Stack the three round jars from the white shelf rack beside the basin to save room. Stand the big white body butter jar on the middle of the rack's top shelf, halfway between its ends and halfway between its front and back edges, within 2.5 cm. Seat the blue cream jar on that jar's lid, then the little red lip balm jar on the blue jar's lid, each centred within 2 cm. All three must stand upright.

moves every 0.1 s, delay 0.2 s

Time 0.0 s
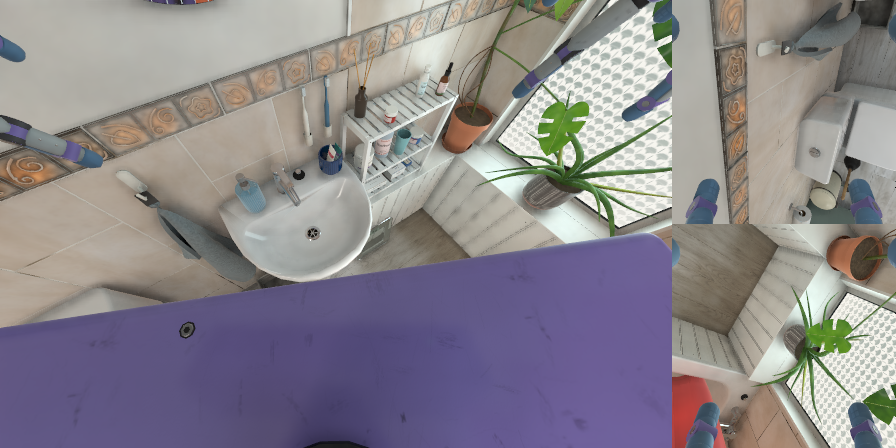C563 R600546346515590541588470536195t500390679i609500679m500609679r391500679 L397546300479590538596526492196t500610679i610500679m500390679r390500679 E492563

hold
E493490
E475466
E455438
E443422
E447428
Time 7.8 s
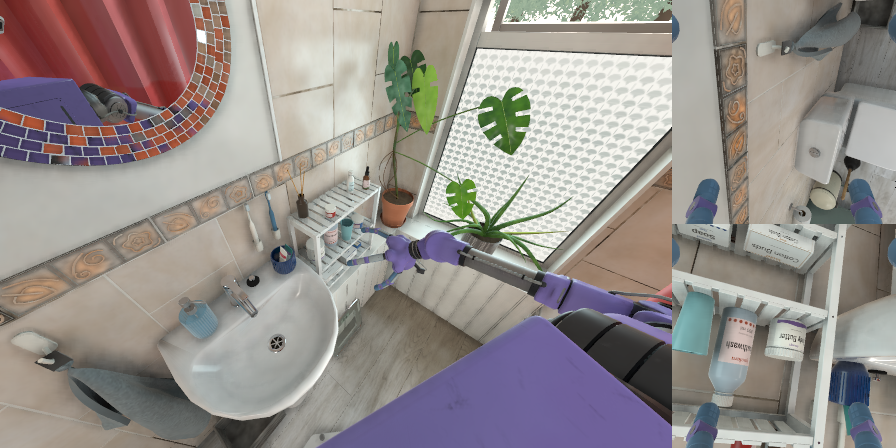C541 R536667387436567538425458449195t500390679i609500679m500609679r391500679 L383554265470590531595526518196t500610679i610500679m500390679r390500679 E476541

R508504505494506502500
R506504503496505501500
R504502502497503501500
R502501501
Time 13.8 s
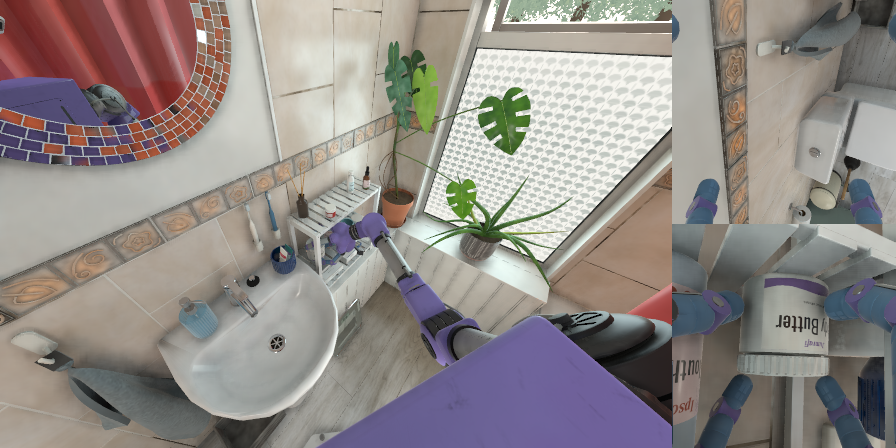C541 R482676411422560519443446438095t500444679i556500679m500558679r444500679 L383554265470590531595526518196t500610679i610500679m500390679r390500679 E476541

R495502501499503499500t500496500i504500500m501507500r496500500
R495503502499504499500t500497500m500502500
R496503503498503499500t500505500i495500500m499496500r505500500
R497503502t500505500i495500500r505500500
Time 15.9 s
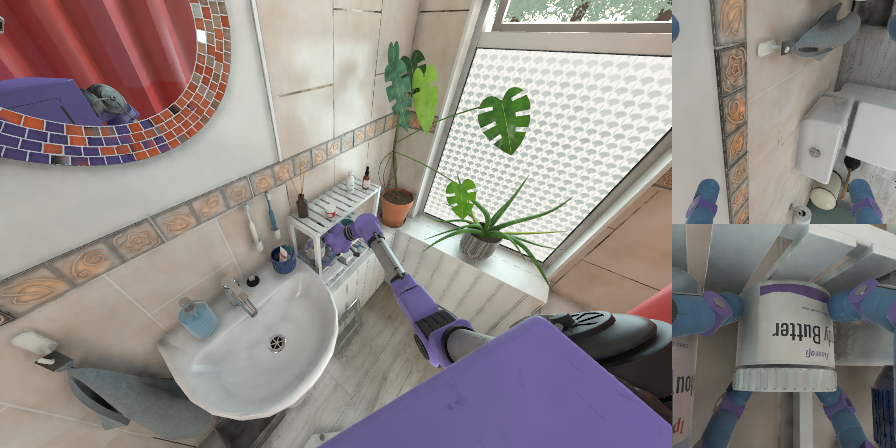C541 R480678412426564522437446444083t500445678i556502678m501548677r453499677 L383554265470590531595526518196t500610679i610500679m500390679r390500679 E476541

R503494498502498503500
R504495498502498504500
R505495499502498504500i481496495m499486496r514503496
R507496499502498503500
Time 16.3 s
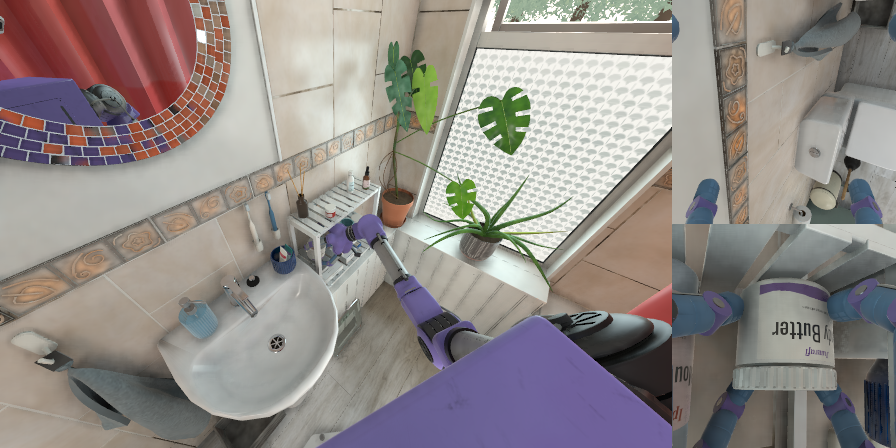C541 R480676410423560521441445441083t500445678i556501678m501547678r453499678 L383554265470590531595526518196t500610679i610500679m500390679r390500679 E476541

R507496499502497503500
R508497498502497503500
R510497497502497503500
R511497496i481495495
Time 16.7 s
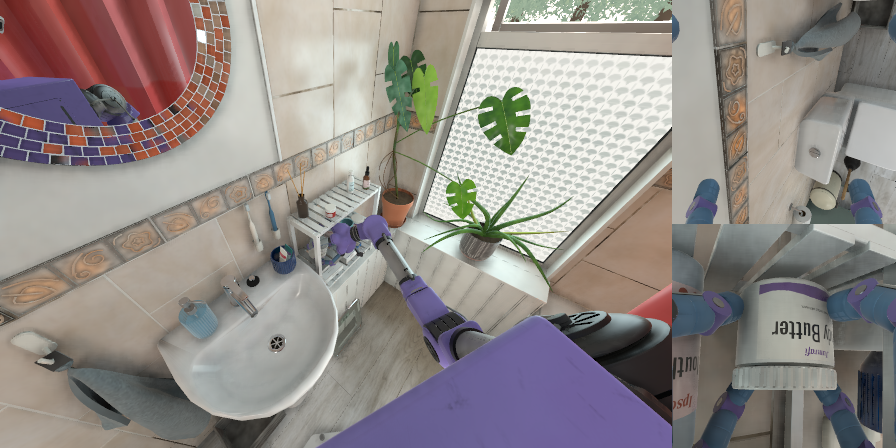C541 R483674410420556520445444438082t500445678i556501678m501547678r453499678 L383554265470590531595526518196t500610679i610500679m500390679r390500679 E476541

R512496495502498502500
R513496494502498501500
R515496493501499499500
R515496492499501498500
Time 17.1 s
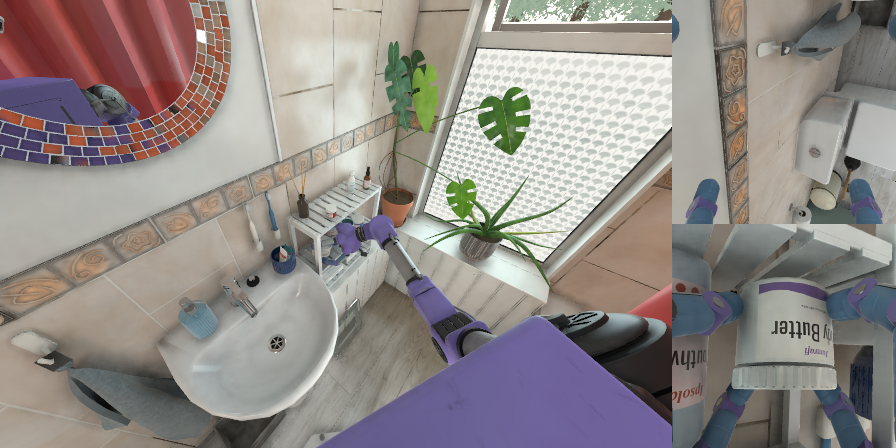C541 R487673409418554519448444435082t500445678i556500678m501547678r453499678 L383554265470590531595526518196t500610679i610500679m500390679r390500679 E476541

R517497491498502497500
R519499490497504496500
R520499490497505495500i480495495m498487496r514504496
R523498488496506495500
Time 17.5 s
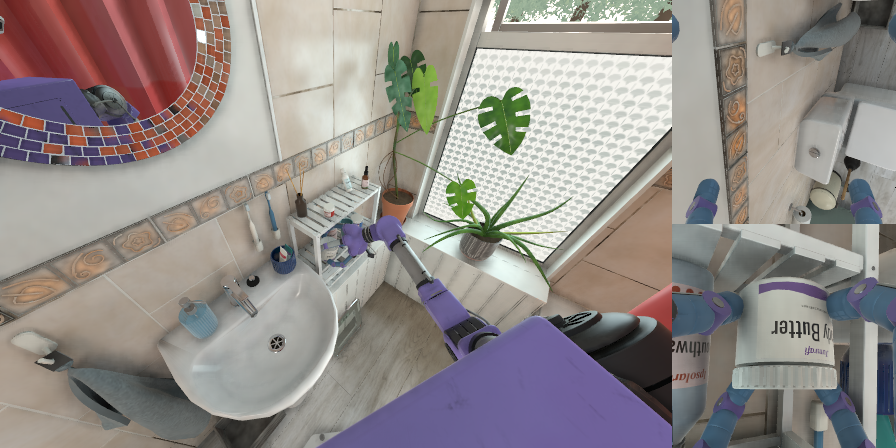C541 R494672405420557520445445437082t500445678i556500678m502547678r453499678 L383554265470590531595526518196t500610679i610500679m500390679r390500679 E476541

R529493487495507495500
R533483488497508496500
R534468492499507499500
R531458497500506500500
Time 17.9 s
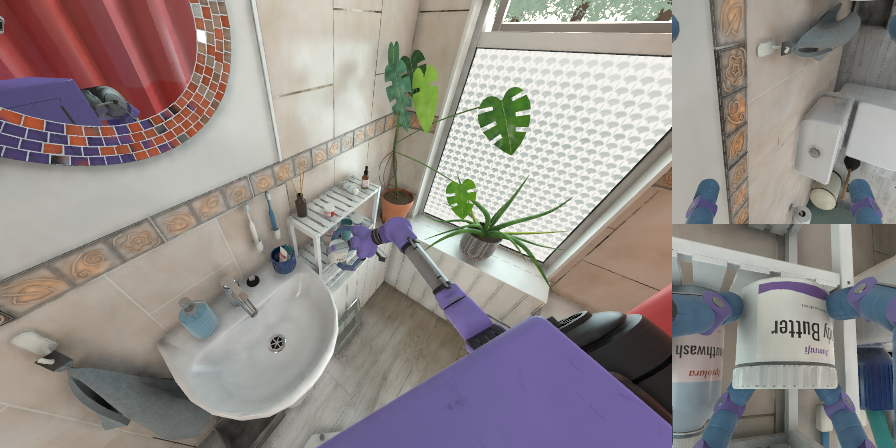C541 R505670401427564524435446447082t500445678i557500678m502547678r453499678 L383554265470590531595525518196t500610679i610500679m500390679r390500679 E476541

R527453502500505500500
R521451505500505499500i480494494m497488496r513503496
R518450508499505498500
R514448512499505497500
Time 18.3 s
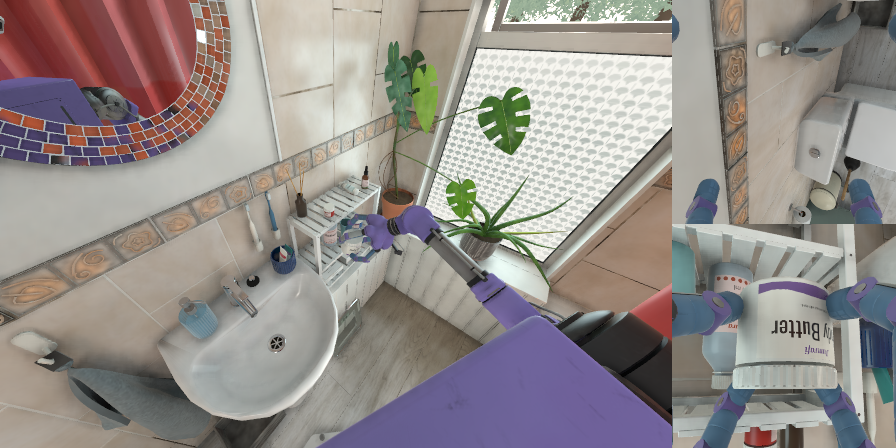C541 R517653400430565531430447453082t500445678i557500678m502547678r453499678 L383554265470590531595525518196t500610679i610500679m500390679r390500679 E476541

R510447517498504497500
R505450522498504496500
R499456527498505496500
R492465532498505496500
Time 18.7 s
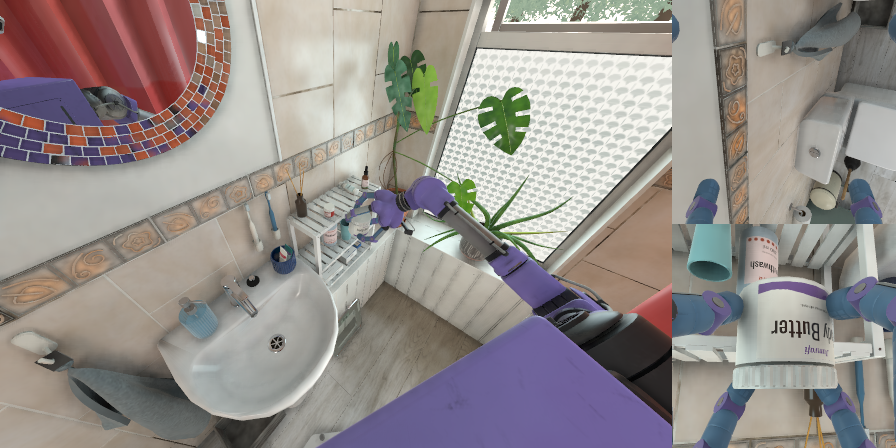C541 R523632406436569534424449459083t500445678i557500678m502547678r453499678 L383553265470590531595526518196t500610679i610500679m500390679r390500679 E476541

R484475536498504496500
R477484540498504496500
R470493544499504497500
R468499542499504497500
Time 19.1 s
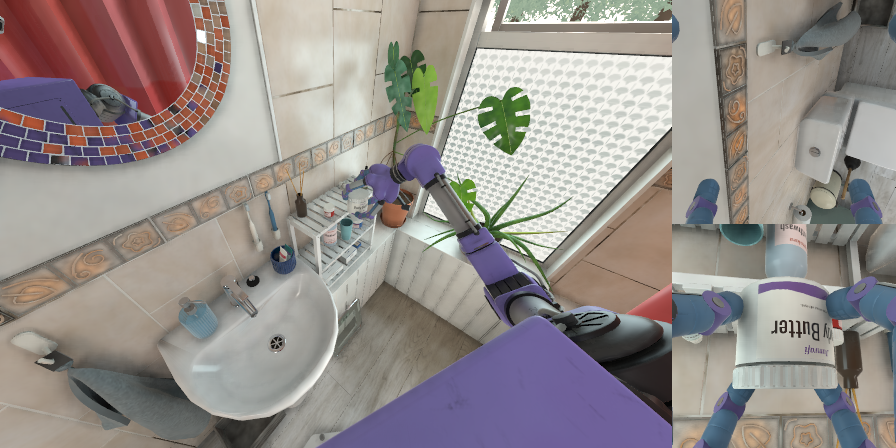C541 R519619419442573535419452466083t500445678i557500678m502547678r453499678 L383554265469590531595526518196t500610679i610500679m500390679r390500679 E476541

R469504537500503498500
R473505528500503499500t501513496i479493494m496488496
R478506520
R485504512
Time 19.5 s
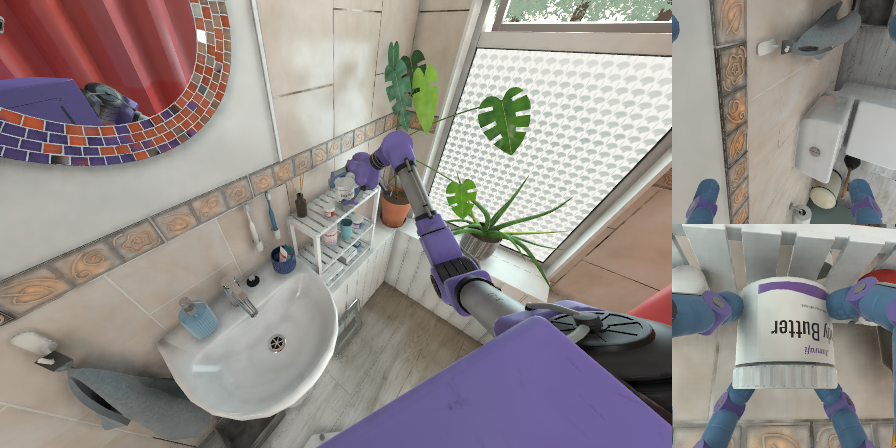C541 R508619436445575536417454470083t500445678i557500678m502547678r453499678 L383554265469590531595526519196t500610679i610500679m500390679r390500679 E476541

R492502505
hold
hold
hold
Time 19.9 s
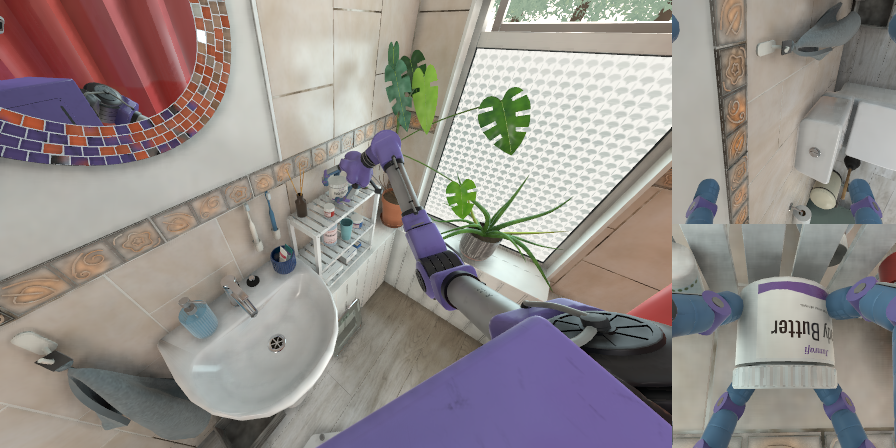C541 R503620440446576537416454472083t500445678i557499678m502547678r453499678 L383554265470590531595526518196t500610679i610500679m500390679r390500679 E476541

hold
R500504500501500501500
R499508501502500502500t501513497m495489497r512503497
R499510501502501503500
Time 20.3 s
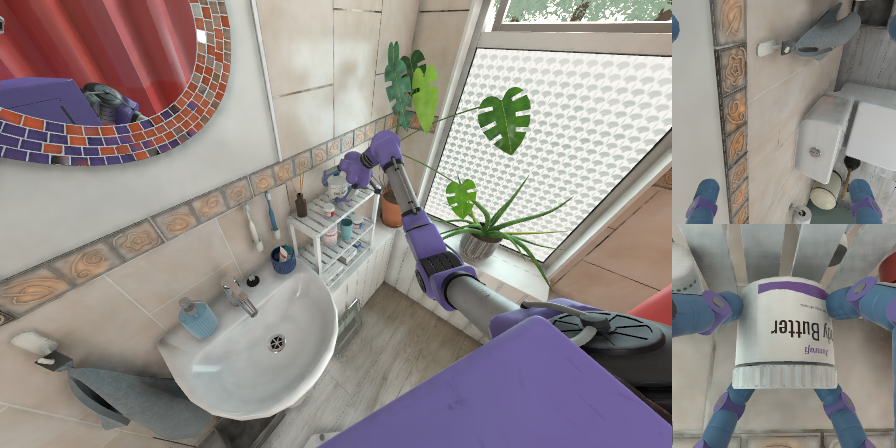C541 R502620440446575537416454471083t500445678i557499678m502547678r453499678 L383554265470590531595526518196t500610679i610500679m500390679r390500679 E476541

R499509500502501504500
R500508500
R500506500t501510497i484496496m497491498r510503497
R500503500t500503499i495498499m499497499r503501499
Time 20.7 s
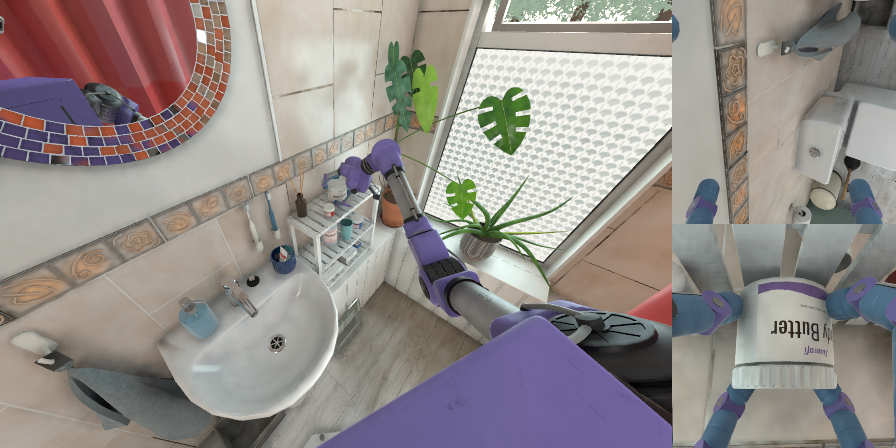C541 R502624440443572540418451471083t500445678i556499678m501547678r453499678 L383554265470590531595526518196t500610679i610500679m500390679r390500679 E476541

Rt500499500i501500500m500501500r499500500
R500501500t500497500i503499500m500503500r497500500
Rt500495500i505499500m500505500r495500500
Rt500490500i509499500m499515500r484501500
Rt500493501m499513501r486501501
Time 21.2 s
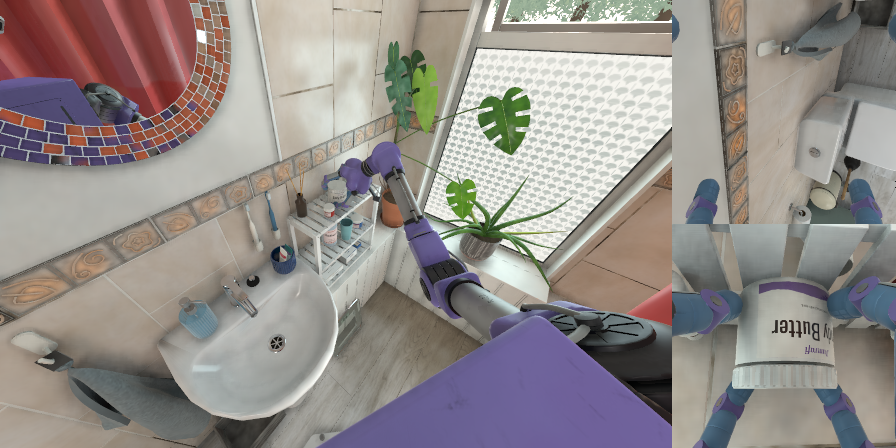C541 R502625441443572540418451471086t500443678i558500678m501549678r451499678 L383554265470590531595526518196t500610679i610500679m500390679r390500679 E476541

Rt500498501i502500501
hold
Ri498501500r499500500
Rm500501500
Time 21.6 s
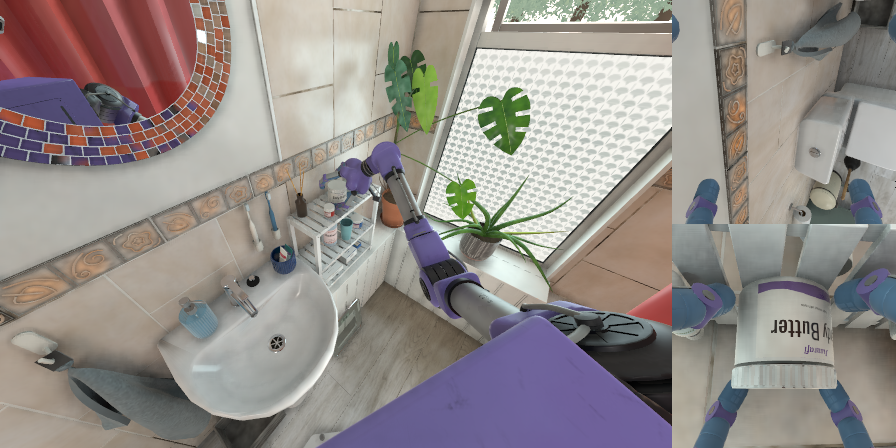C541 R502625441443572540418451471106t500437679i565500679m500562679r437500679 L383554265470590531595526518196t500610679i610500679m500390679r390500679 E476541

R500501500
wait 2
R502496498t500498500
R505490496500499500500t500497500i501500500m500501500
R509486492501499500500t500499500r499500500
R513485488502498500500t500499500i502500500m500502500
R522489483503498500500r499500500
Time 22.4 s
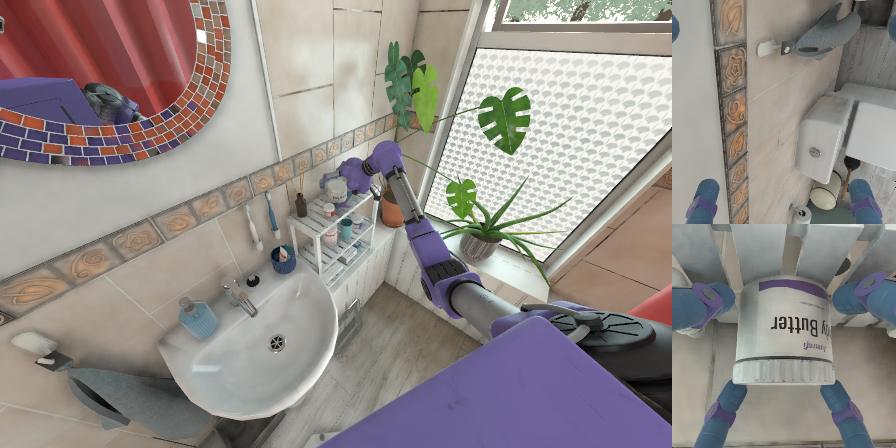C541 R503624440443572540418451471108t500435679i563500679m500563679r436500679 L383554265470590531595526518196t500610679i610500679m500390679r390500679 E476541

R529494480503499500500t500501500i500499500m500501500
R533503479502500501500t500501500
R535510481501501501500r501500500
R537520484501502500500t500504499i494500499m500494499r506500499
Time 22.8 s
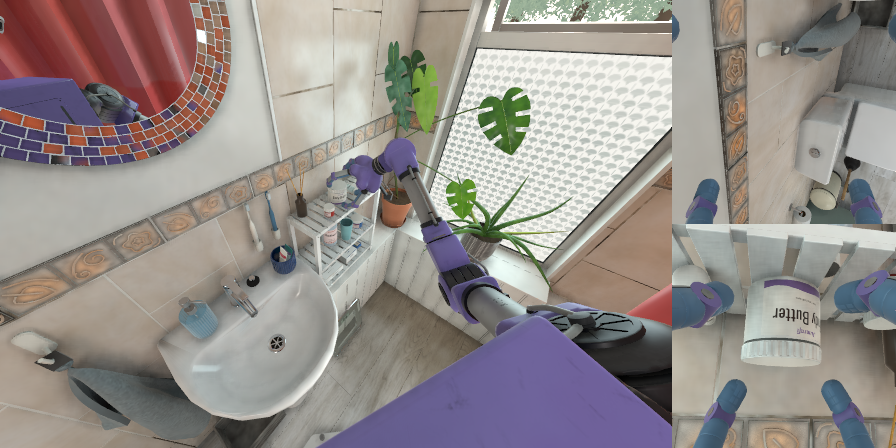C541 R511619433443571542418453467110t500435679i565500679m500565679r436500679 L383554265470590531595525518196t500610679i610500679m500390679r390500679 E476541

R538528487500503500500t500505500i496500500m500495500r505500500
R536535491499504500500t500505500i496500500m500495500r505500500
R533539496498505500500t500501500m500498500r502500500
R527540500498506499500t500506499i491500499m500491499r509500499
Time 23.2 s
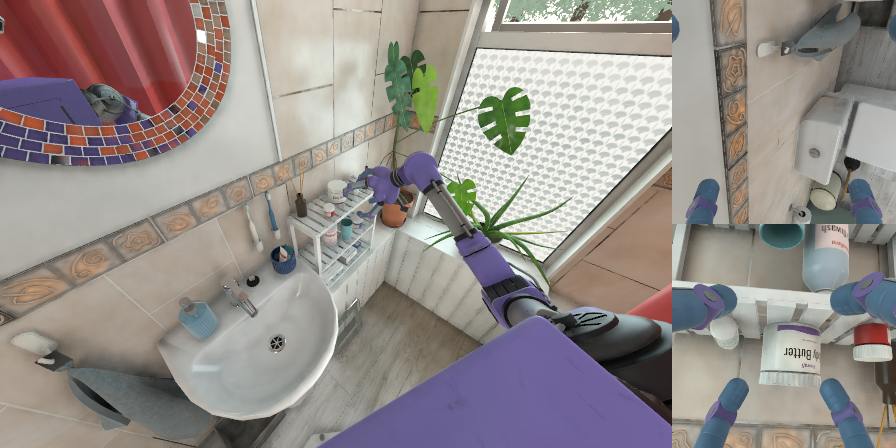C541 R526626426444570545417453470103t500439679i561500678m500561678r439500678 L383553265470590532595525518196t500610679i610500679m500390679r390500679 E476541

R522539503498507498500t500505500i496500500m500495500r505500500
R517540507497508498500i496500501m500496501r504500501
R513543511496509498500i499500500m500499500r501500500
R510547515495510498500t500505499i491500498m500491498r509500498
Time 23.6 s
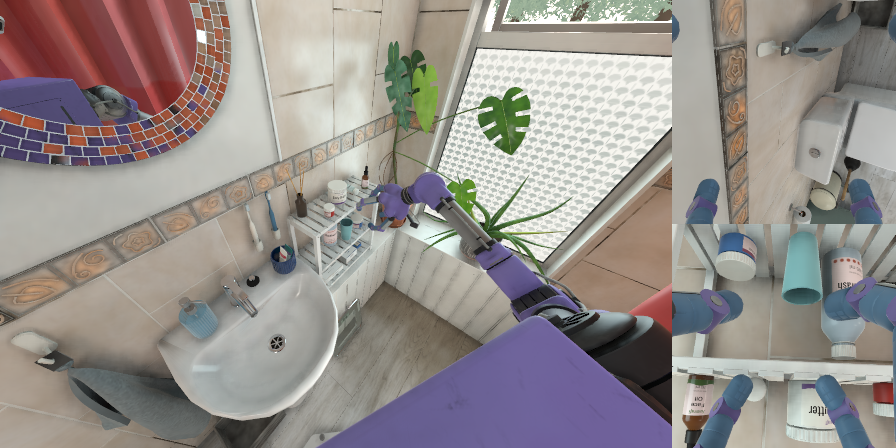C541 R538643426449572548414454478090t500445678i555500678m500554678r446500678 L383553265470590532595525518196t500610679i610500679m500390679r390500679 E476541

R507547517495510498500t500501500i498500500m500498500r502500500
R505542517496510497500t500504499i494500499m500494499r506500499
R503536515496509497500t500502500i500500501m500501501r499500501
R501527512497507498500t500503499i496500499m500496499r504500499
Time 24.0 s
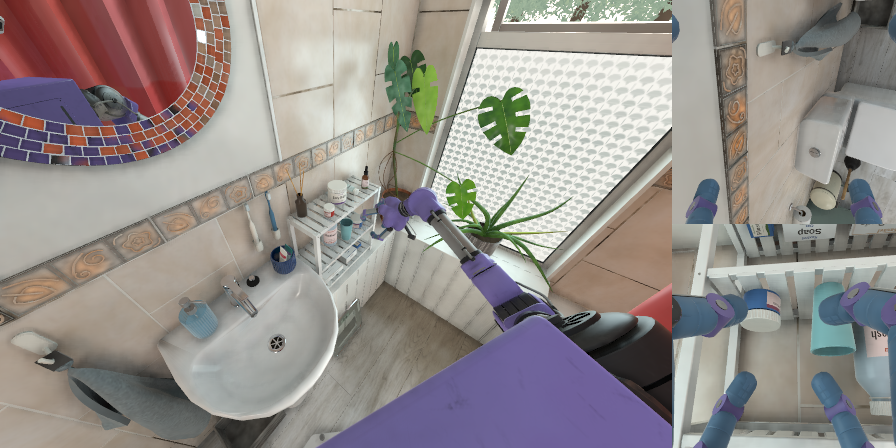C541 R543662432457576549411454492081t500448678i550500677m500549678r451500678 L383554265470590531595526518196t500610679i610500679m500390679r390500679 E476541

R501519508498505499500t500500501i501500501m500501501r498500501
R501510504499503499500t500503500i495500499m500495499r505500499
R500503502500502499500t500498501i502500501m500502501r498500501
Rt500499501
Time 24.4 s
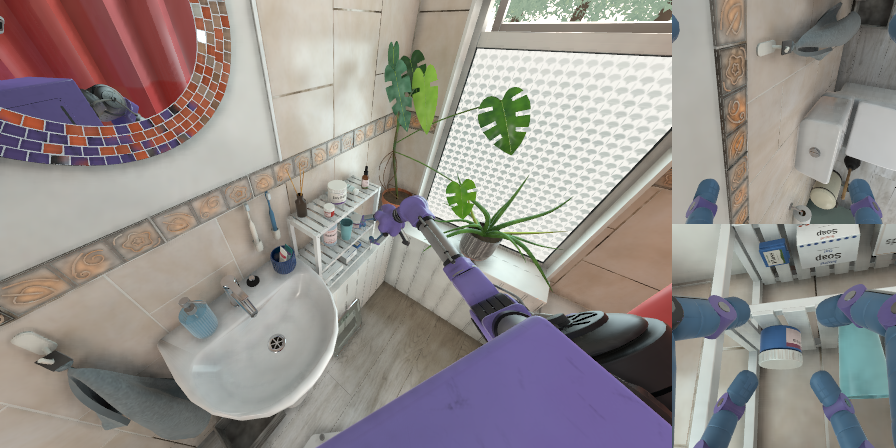C541 R544674437463579549410456503078t500450678i548500678m500548678r453500678 L383554265470590531595526518196t500610679i610500679m500390679r390500679 E476541

hold
hold
Rr499500500 E492497
E469490
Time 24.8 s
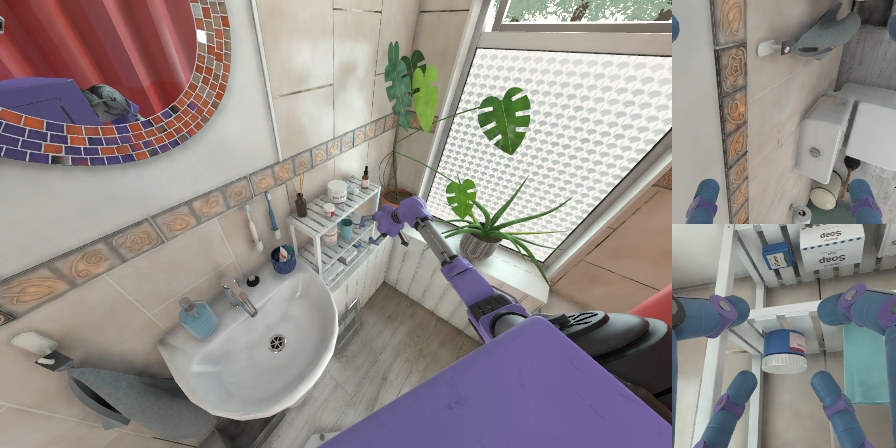C541 R544675437465579549410457505080t500450679i550500679m500549679r451500679 L383554265470590531595526518196t500610679i610500679m500390679r390500679 E476541

E443482
E428478
E436480
hold
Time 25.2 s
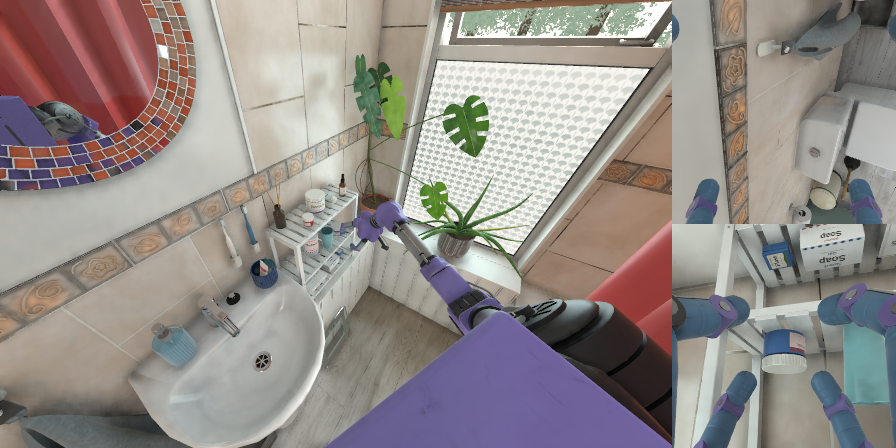C539 R513676441458579544410457492080t500450679i550500679m500549679r450500679 L379555247465590527591526532196t500610679i610500679m500390679r390500679 E468539

hold
hold
hold
hold
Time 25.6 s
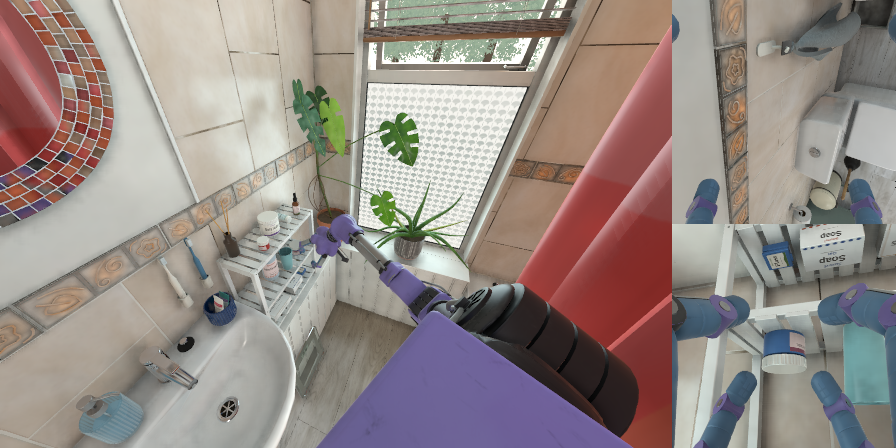C535 R475677439451579535413457476080t500450679i550500679m500549679r450500679 L377556225461590520584526548196t500610679i610500679m500390679r390500679 E457536

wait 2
R502494499500499500500
R503486497500498500500t500502499m500499500r501500500
R505476495500497499500i499500500
R506467494499496499500t500501500i500501500m499500500
R506458493499495499500t500504499i495500499m500495499r505500499
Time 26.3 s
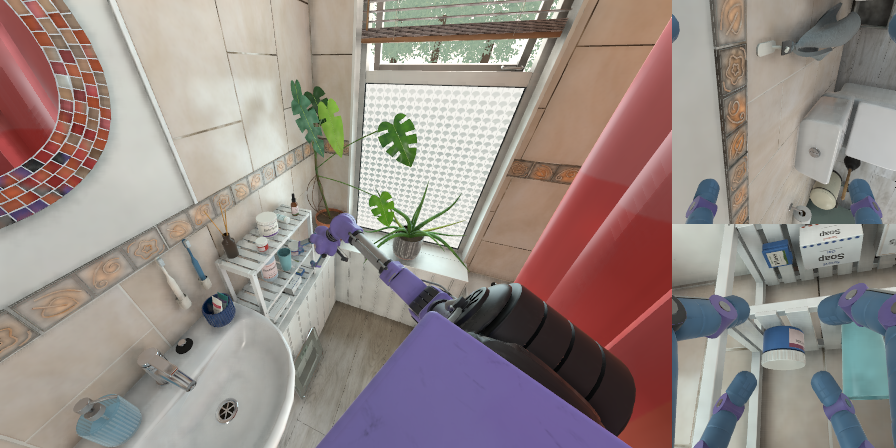C535 R475674439450579535413457474080t500450679i550500679m500549679r450500679 L377556224461590520584526548196t500610679i610500679m500390679r390500679 E457535

R505451492498494499500t500503500i496500500m500497500r503500500
R502447493498494498500t500503499i495500499m500495499r505500499
R498446495498494497500t500501501i498500501m500499501r501500501
R492448497498495496500t500502500i496500499m500496499r504500499
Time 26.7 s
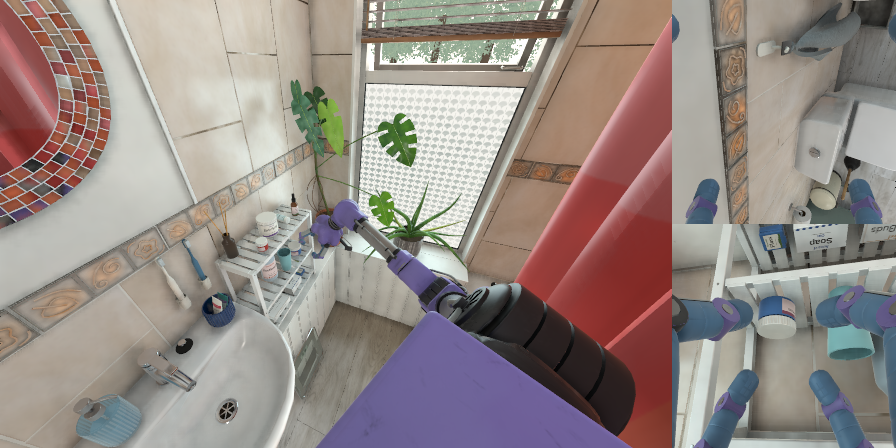C535 R477658435449581531415458469073t500454678i547500678m500546678r454500678 L377556224461590520584526548196t500610679i610500679m500390679r390500679 E457535

R485450500498496496500t500502501i498500501m500499501r501500501
R478451503497496495500t500503499i495500499m500495499r505500499
R472452506497497494500t500503501i498500501m500499501r502500501
R466457509497498493500t500504499i495500499m500495499r505500499
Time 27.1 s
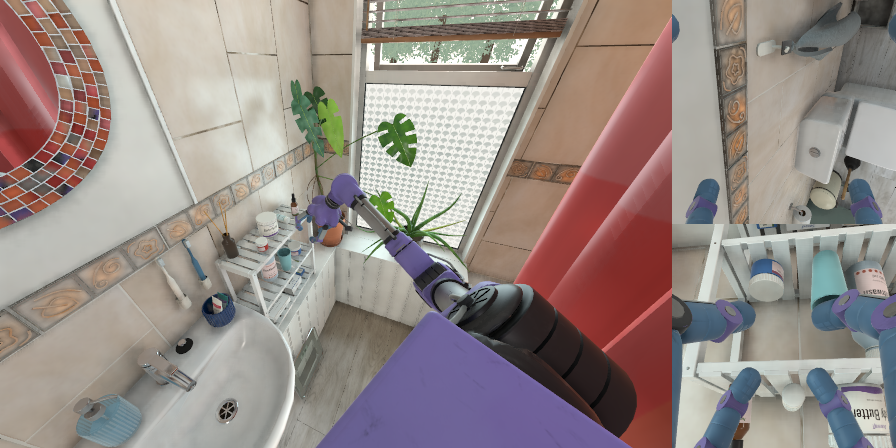C535 R475637434451583526415462464067t500456679i543500678m500543678r457500678 L377556224461590520584526548196t500610679i610500679m500390679r390500679 E457535

R462463512496499492500t500502501i499500501m500499501r501500501
R462474515496500491500t500503499i496500499m500495499r505500499
R463484517496500491500t500500501i500500501m500500501r500500501
R471495515497500492500r499500500
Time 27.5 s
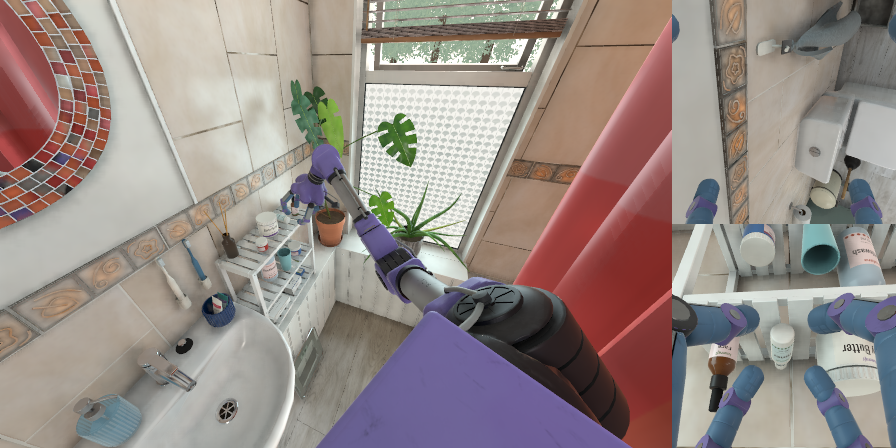C535 R462619437458589520413467463060t500460678i539500678m500540678r461500678 L377556224461590520584526548196t500610679i610500679m500390679r390500679 E457535

R479500512498501494500
R489502507499501497500m500501500
R495500503
hold
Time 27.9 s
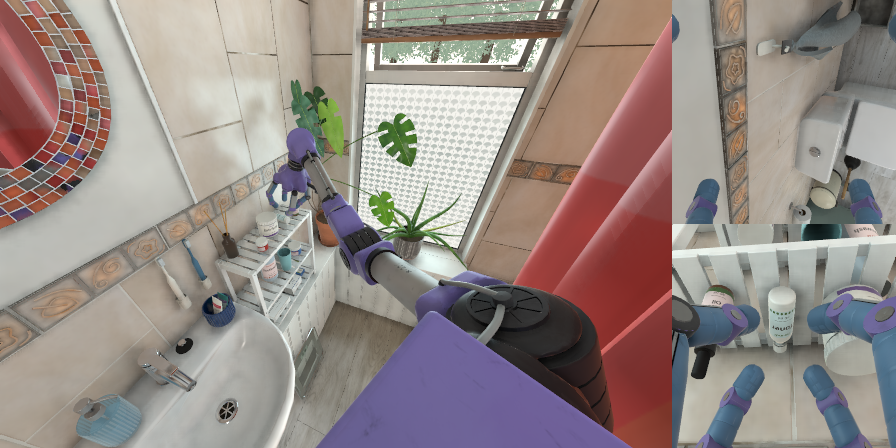C535 R451616443468594515410475465060t500460679i539500679m500539679r461500679 L377556224461590520584526548196t500610679i610500679m500390679r390500679 E457535

hold
hold
R497505503499501498500
R493510505498502496500t500502499i498500499m500499499
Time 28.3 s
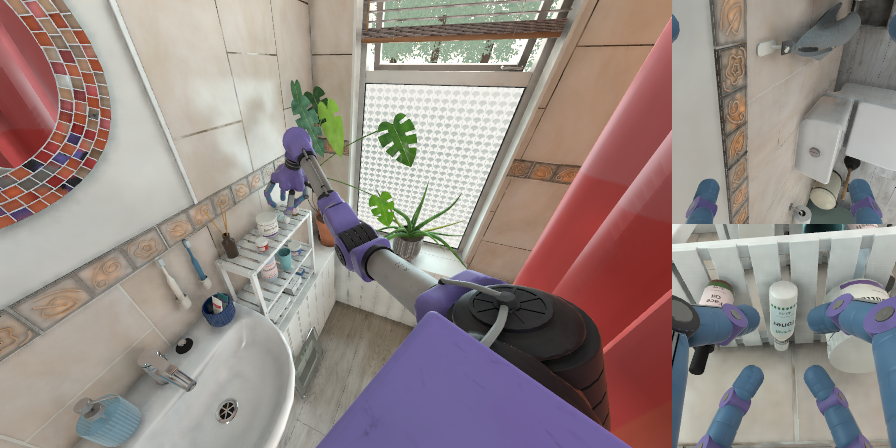C535 R450616444469594515410475465060t500460679i539500679m500540679r460500679 L377556224461590520584526548196t500610679i610500679m500390679r390500679 E457535

R488516507497502495500i499500500m500499500r501500500
R487520507497502494500
R488521507498501494500
R489521505499500495500
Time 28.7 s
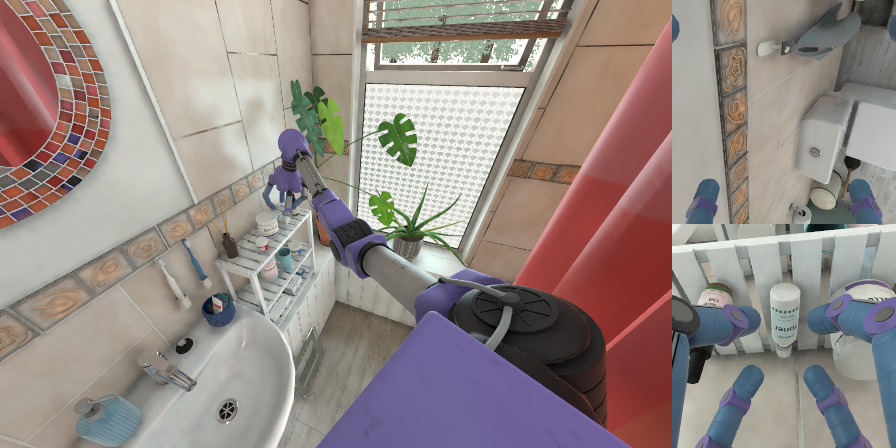C535 R447620446473596512408478467058t500461679i538500679m500539679r460500679 L377556224461590520584526548196t500610679i610500679m500390679r390500679 E457535

R491519504499500496500
R492517503
R494514502
R497512502501500499500t500504500i494500500m500495500r504500500
